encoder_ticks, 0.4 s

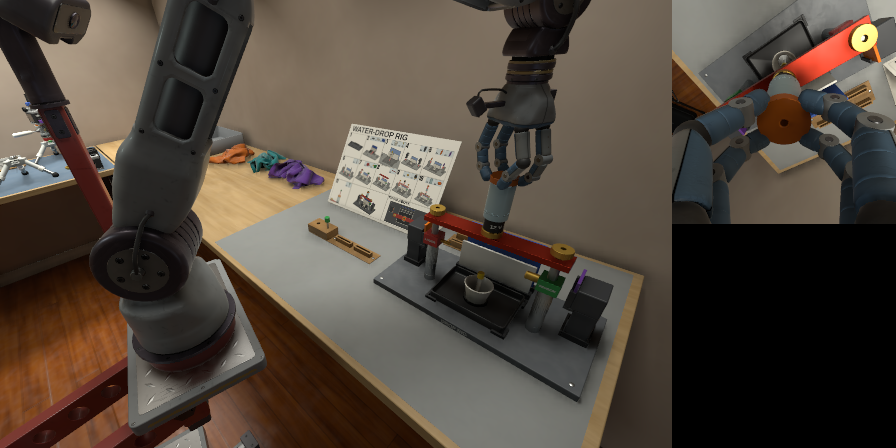R joints 21 25 82 0 72 -93, 851 -213 1073, 0 -1 -100, 30 95 -1, 22, tips 19 -18 145, 18 19 145, -18 20 145, -18 -20 145. Torso joints 353. Base. Camera 355 -488 1291, 42 75 -52, 85 -52 -6
2287,2337,2983,2044,2868,984,22,19,-18,145,18,19,145,-18,20,145,-18,-20,145,353,0,0,2048

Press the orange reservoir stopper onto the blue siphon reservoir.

2287,2343,2995,2044,2855,985,7,19,4,135,20,-11,130,-16,-11,131,-16,11,129,353,0,0,2048
